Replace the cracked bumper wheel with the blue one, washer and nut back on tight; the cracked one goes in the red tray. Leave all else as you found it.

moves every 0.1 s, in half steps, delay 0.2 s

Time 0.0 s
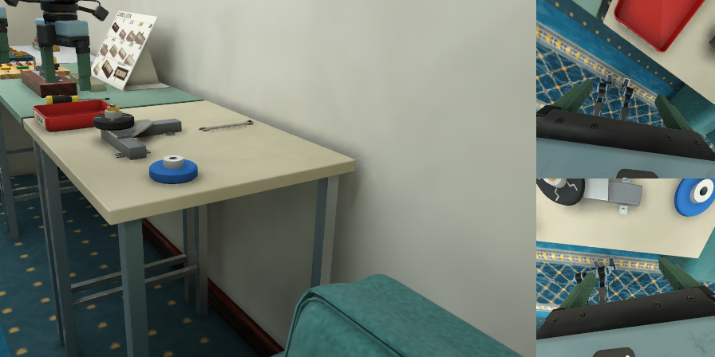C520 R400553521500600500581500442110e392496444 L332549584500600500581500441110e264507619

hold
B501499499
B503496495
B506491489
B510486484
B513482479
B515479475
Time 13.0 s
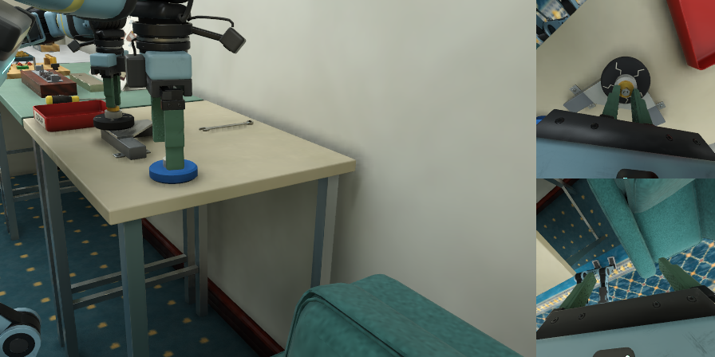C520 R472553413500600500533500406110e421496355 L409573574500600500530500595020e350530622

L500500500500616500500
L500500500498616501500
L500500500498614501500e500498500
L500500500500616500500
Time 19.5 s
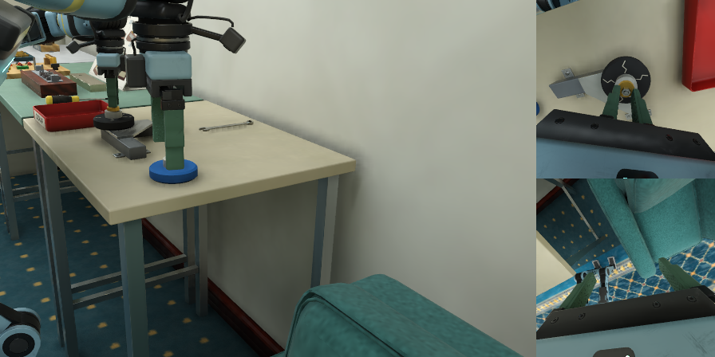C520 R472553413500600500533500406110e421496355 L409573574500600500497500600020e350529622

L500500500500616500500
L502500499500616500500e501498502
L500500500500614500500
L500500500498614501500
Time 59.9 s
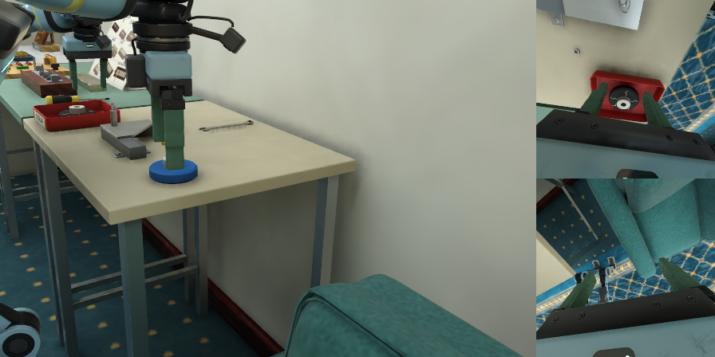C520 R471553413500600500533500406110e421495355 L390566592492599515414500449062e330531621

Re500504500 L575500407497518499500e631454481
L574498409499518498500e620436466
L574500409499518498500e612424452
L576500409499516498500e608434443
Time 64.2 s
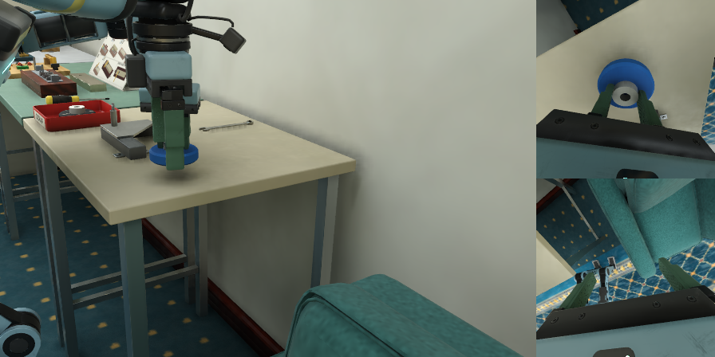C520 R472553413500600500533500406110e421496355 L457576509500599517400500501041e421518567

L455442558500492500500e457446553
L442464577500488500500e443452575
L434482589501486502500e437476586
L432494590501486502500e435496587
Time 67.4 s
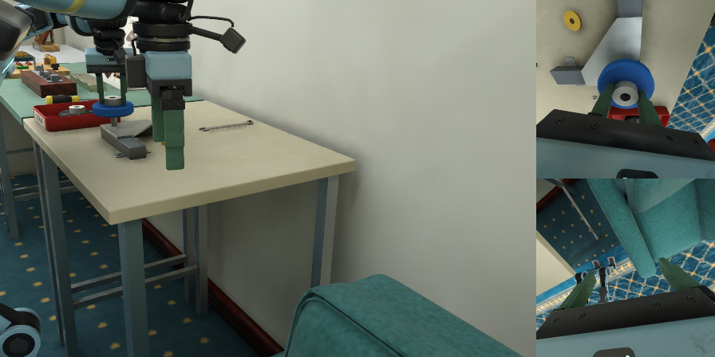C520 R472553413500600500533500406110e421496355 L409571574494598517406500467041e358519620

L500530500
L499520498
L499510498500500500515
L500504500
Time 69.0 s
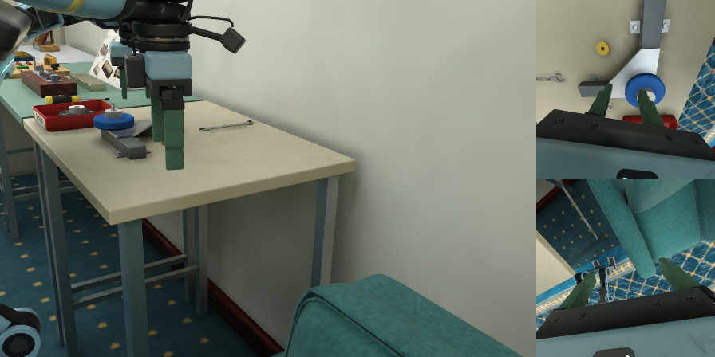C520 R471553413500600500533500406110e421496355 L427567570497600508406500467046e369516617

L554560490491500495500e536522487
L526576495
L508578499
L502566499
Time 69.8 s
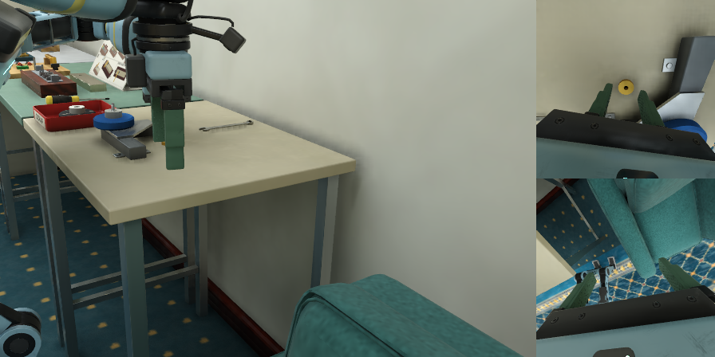C520 R472553413500600500533500406110e421496355 L444589567500600500406500467046e382525613

hold
L500502500
L500510500
L500520500
L501524502
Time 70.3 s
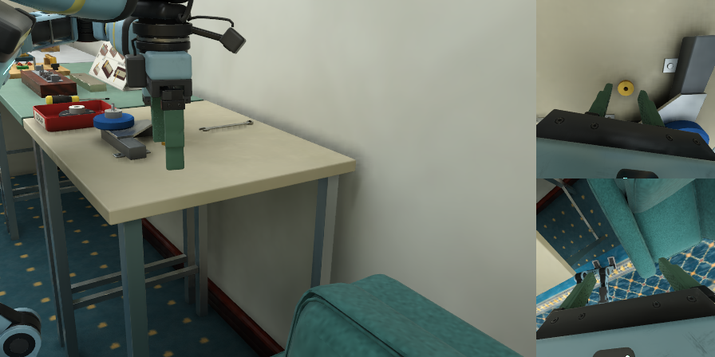C520 R472553413500600500533500406110e421496355 L444589567500600500406500467046e382526613

L503522501
L502514499
L500506500500500500460
L500502500500500500460
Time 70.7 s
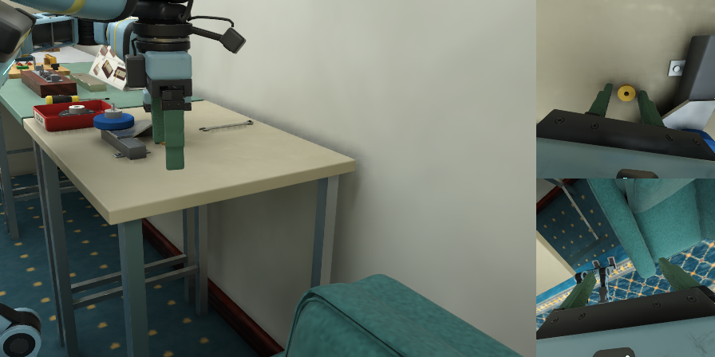C520 R472553413500600500533500406110e421497355 L444594567500600500406500467046e383528613

L500500500500500500460
L500500500500500500468
hold
hold
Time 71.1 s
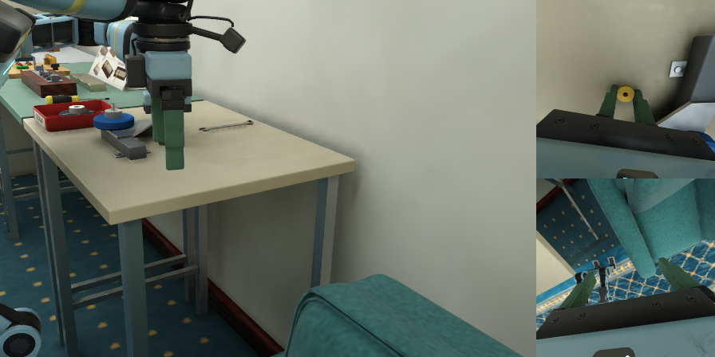C520 R472553413500600500533500406110e421497355 L444595567500600500406500467027e383528613

L500496500
L500474500
L500446500e496472500
L500422500e491460499
L498408501e492456497
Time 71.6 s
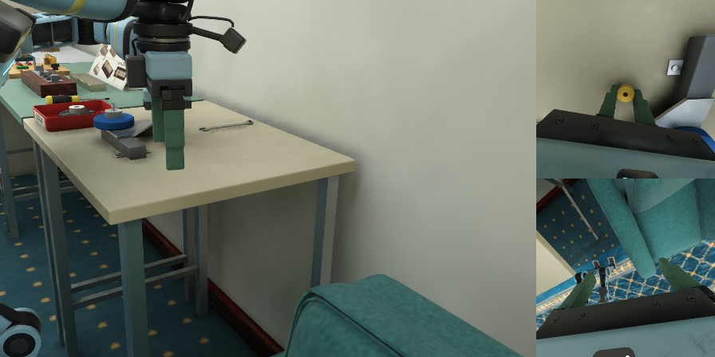C520 R472553413500600500533500406110e421497355 L444591567500600500406500467027e383528613

L482408503
L458420509
L425444517
L396476521
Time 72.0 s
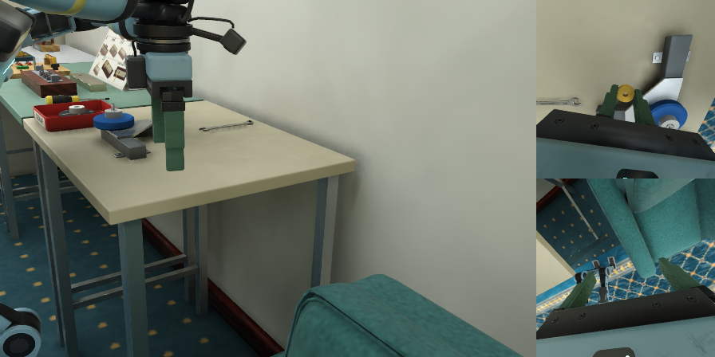C520 R472553413500600500533500406110e421496355 L439569568500600500406500467027e377518614

L383494522
L388500522
L416512517
L449520509
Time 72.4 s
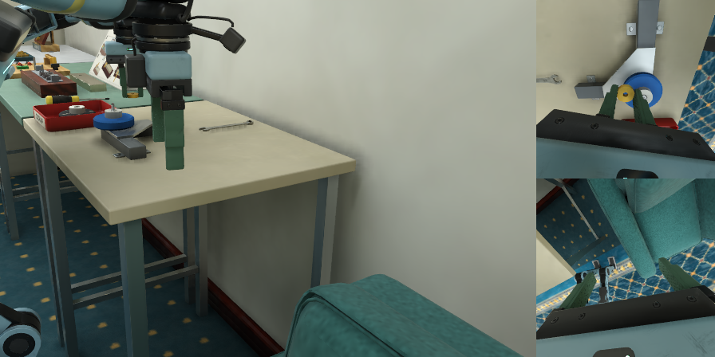C520 R471553413500600500533500406110e421496355 L419566572501600500406501467027e362519619

L477516503
L494508501
L500502500
hold
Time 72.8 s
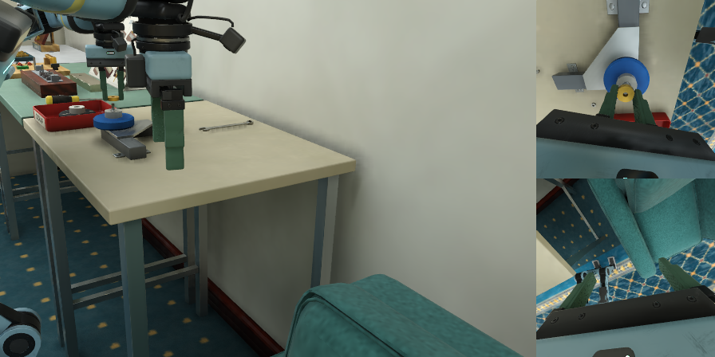C520 R472553413500600500533500406110e421496355 L409569574500600500406500467027e349524622

L500500500
L500504500
L497506499e496494500
L497508499
L500508500
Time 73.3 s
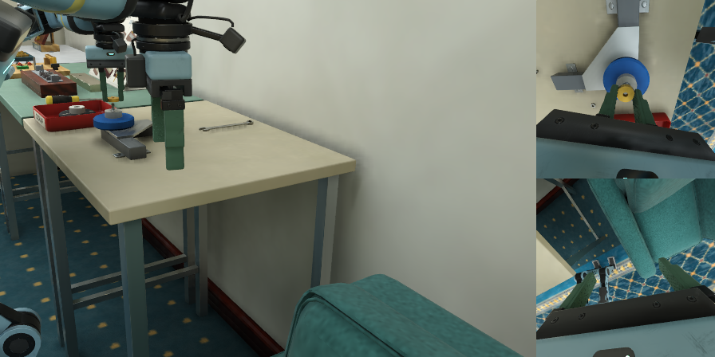C520 R472553413500600500533500406110e421496355 L409570574500600500406500467027e349524622

L500512500
L500512500
hold
L500502500
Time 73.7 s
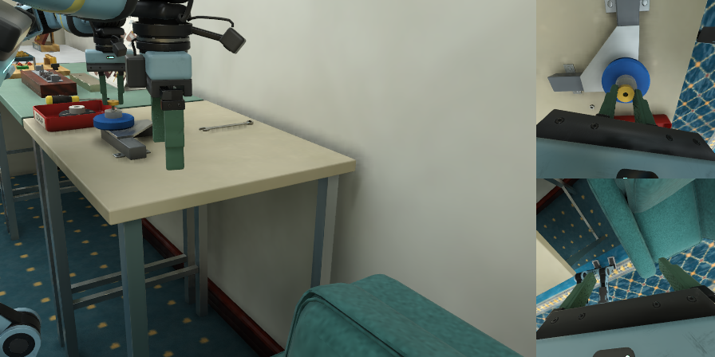C520 R472553413500600500533500406110e421496355 L409572574500600500406500467027e349523622

hold
hold
L500510500
L500520500500500500513
hold
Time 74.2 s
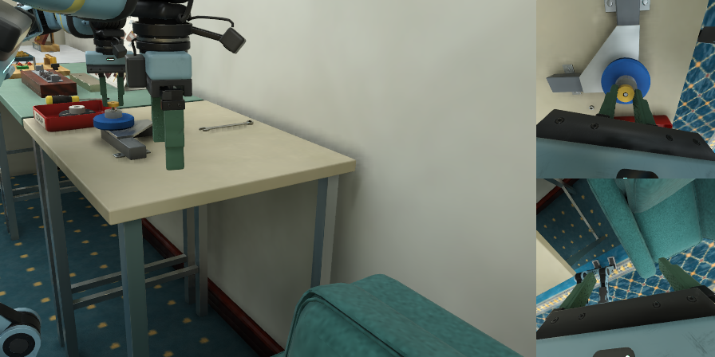C520 R472553413500600500533500406110e421496355 L409573574500600500406500467027e349524622

L500504500
hold
L500496500
L500476500
L501458506500500500486
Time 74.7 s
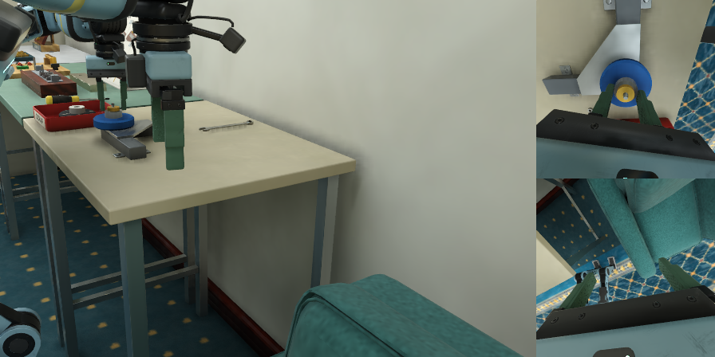C520 R472553413500600500533500406110e421496355 L409576574500600500406500467040e349525622

L509458535
L517470569
L522486593
L524498603
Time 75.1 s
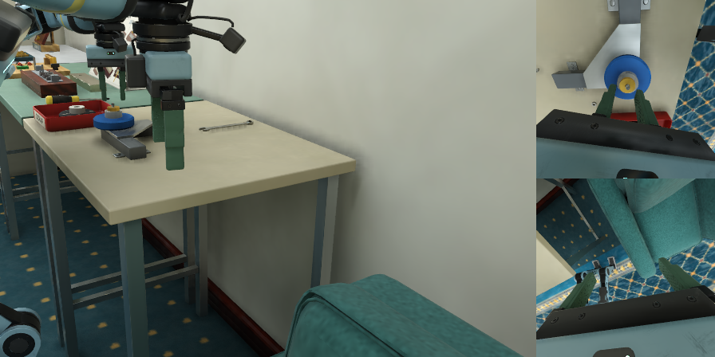C520 R472553413500600500533500406110e421496355 L409568577500600500406500467027e347523622

L524506603
L524516596
L518538573e496508500
L511562545e494508501
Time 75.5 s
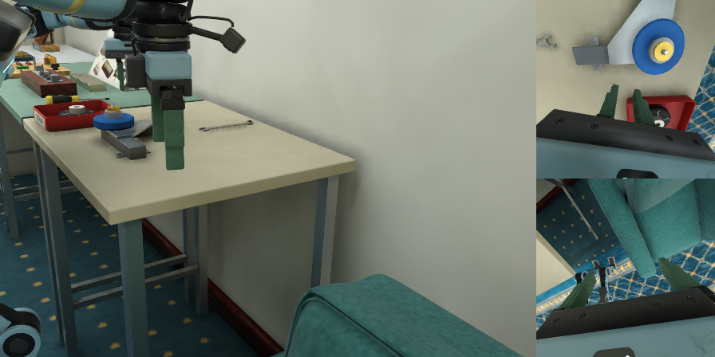C520 R472553413500600500533500406110e421496355 L414567598500600500406500467026e342526622

L504574520
L502576504
L500566500
L500544500
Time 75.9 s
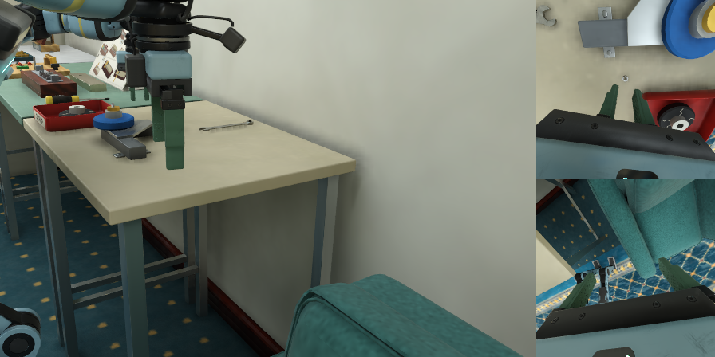C520 R472552413500600500533500406110e421496355 L417579610500600500406500467026e341528622

L500524500
hold
L500500500
hold
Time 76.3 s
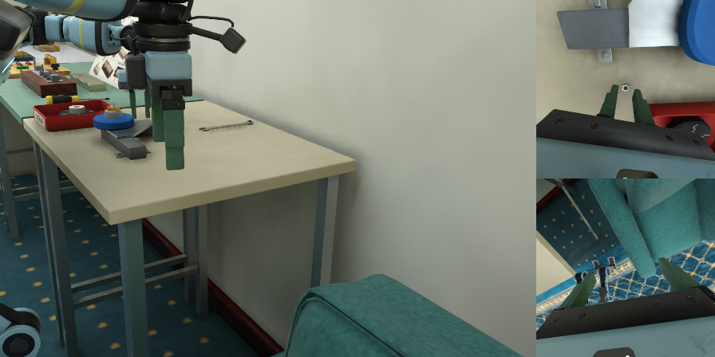C520 R472553413500600500533500406110e421496355 L417589610500600500406500467026e341531622

L500500500
L500510500
L501520502
L503522501
L503518501
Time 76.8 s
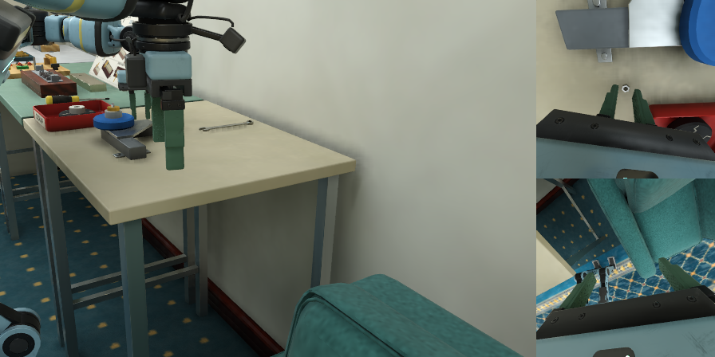C520 R472553413500600500533500406110e421496355 L417590610500600500406500467026e341531622

L500512500500502500500
L500506500500502500474
hold
L500502500
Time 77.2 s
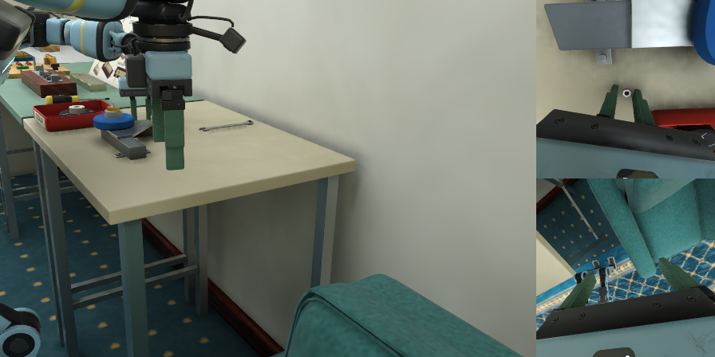C520 R472553413500600500533500406110e421496355 L417594610500600500406500467026e342532622

hold
L500496500
L500476500
L500448500
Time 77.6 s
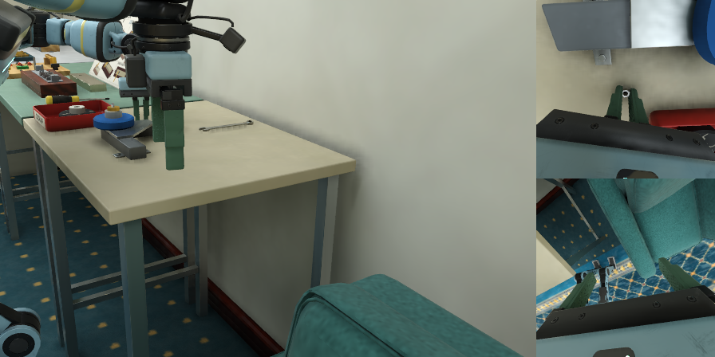C520 R472553413500600500533500406110e421496355 L417594610500600500405500468012e342532622

L500422500
L499410498
Re501500502 L497408482500504500500e504474498
L491418458500512500500
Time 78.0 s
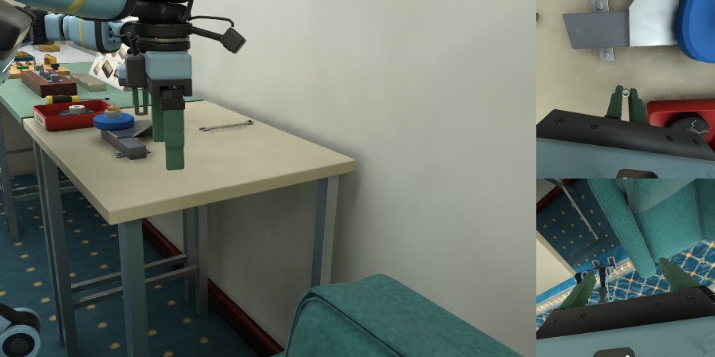C520 R472553413500600500533500406110e421496355 L417584610500600500405500468012e341530622

L483446425501522502500
L475476395499530503500
L473494386498534501500
L473502387498532501500
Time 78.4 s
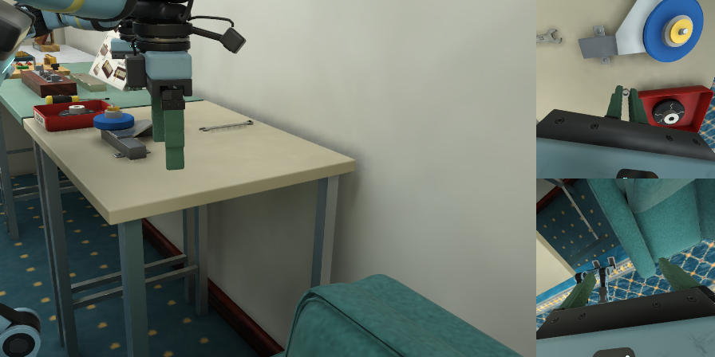C520 R471553413500600500533500406110e421496355 L415567600500600501403501476012e342526622

L479508411498526501500e525482498
L486514441498518501500e521490498
L492510471e509500501
Le503502501
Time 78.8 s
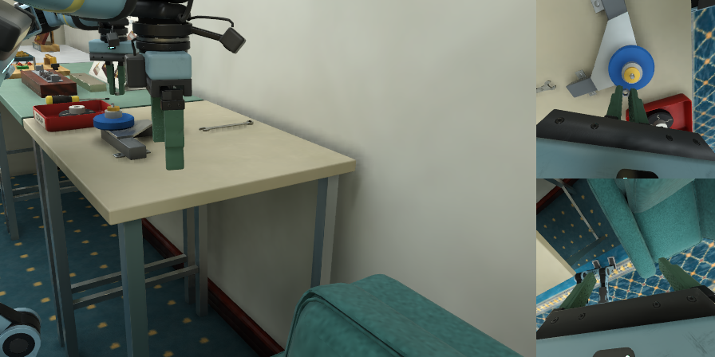C520 R472553413500600500533500406110e421496355 L410567578500600501400500499012e348523622

hold
hold
L500508500
L497514499
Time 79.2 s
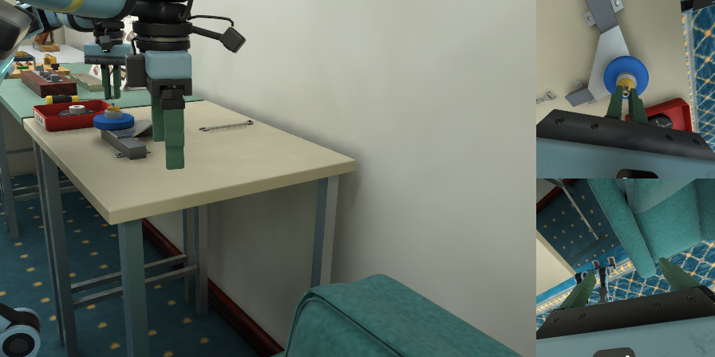C520 R472552413500600500533500406110e421496355 L409568574500600500400500503012e349523622

L497514499
L500510500
L500510500
L500508500
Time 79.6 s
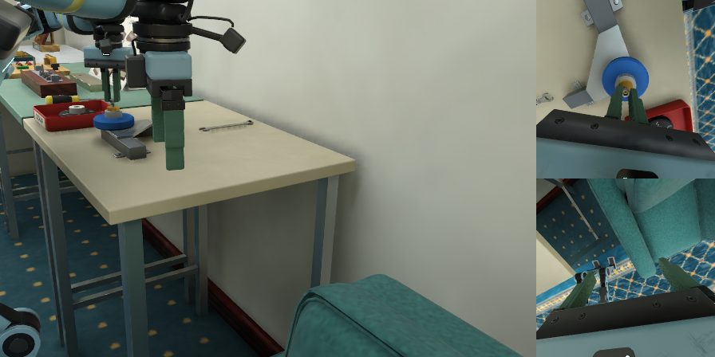C520 R472553413500600500533500406110e421496355 L408570574500600500400500502012e349524622

L500504500
hold
hold
L500504500500550500500
L500504500498598501500
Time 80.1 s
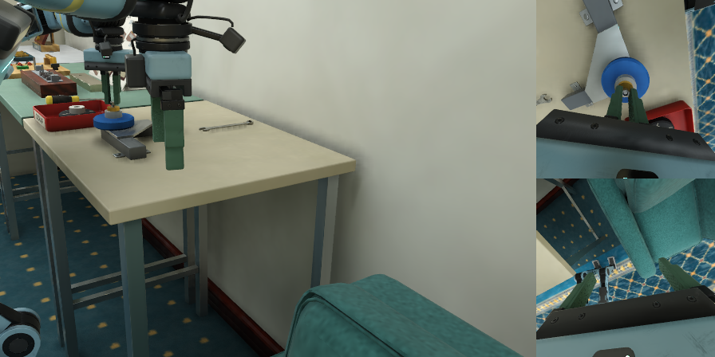C520 R471553413500600500533500406110e421496355 L408572574500600500400500502012e349524622

L500504500498616501500e498502501
L502504499500616500500
L502504499500618500500
L502504499498618501500e500502500
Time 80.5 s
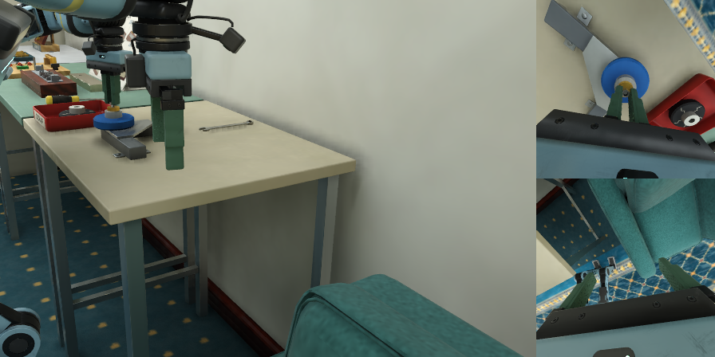C520 R471553413500600500533500406110e421496355 L408572574500600500417500556012e349525622

L502504499498616501500
L502504499497618499500
L502504499497616499500e497500499
L504502498498616501500
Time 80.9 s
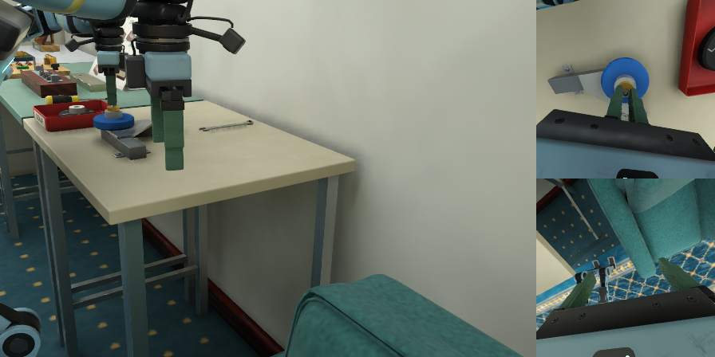C520 R471553413500600500533500406110e421496355 L408572574500600501490499599012e349525622

L504502498500618500500
L504502498497618499500
L504502498497616499500
L504502498497616499500e498502501
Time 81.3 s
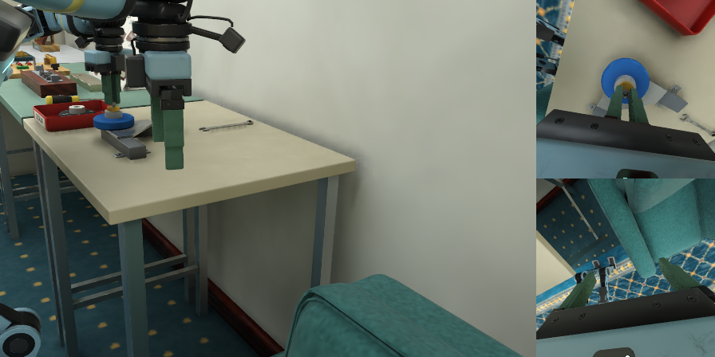C520 R471553413500600500533500406110e421496355 L408572574500600501570500572012e349526622

L502502499498616501500
L502502499500616500500
L502502499500618500500e500502500
L502502499498616501500
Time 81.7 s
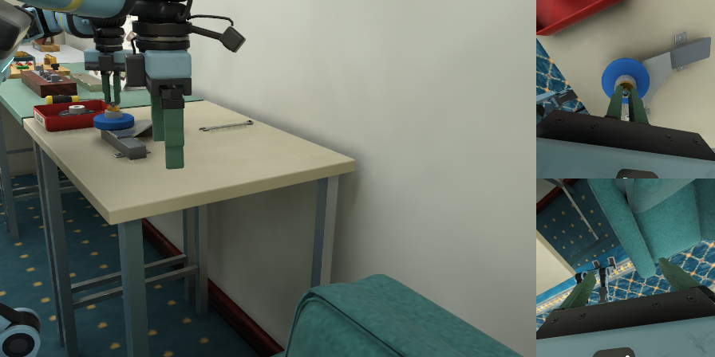C520 R471552413500600500533500406110e421495355 L408572574500600500600500493012e349526622

L502502499498616501500
L502502499498618501500e500500500
L502502499500616500500
L502502499500616500500
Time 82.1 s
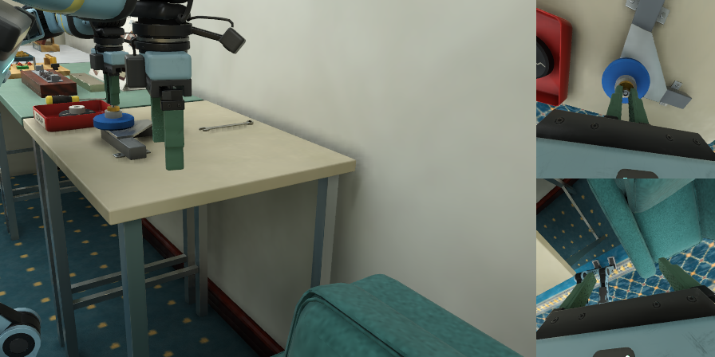C520 R471553413500600500533500406110e421496355 L409572574500600500559500419012e349527622

L502502499498616501500
L500502500498608501500e497502499
L500502500500566500500
L501502502500524500500
